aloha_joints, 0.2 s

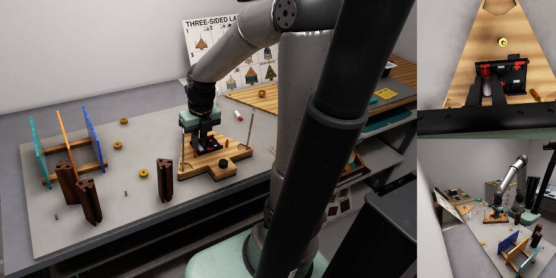R joints 9 10 13 128 -4 43 6, 412 19 56, 0 0 -100, 0 -100 0, 13. Torso joints 462. Base. Camera -210 366 660, 66 -40 -63, -48 -88 6
[0.162, 0.179, 0.230, 2.228, -0.061, 0.744, 0.109, 0.12, 0.462, 0.000, 0.000, 0.000]

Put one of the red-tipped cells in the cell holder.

[0.161, 0.183, 0.230, 2.230, -0.062, 0.739, 0.110, 0.08, 0.462, 0.000, 0.000, 0.000]
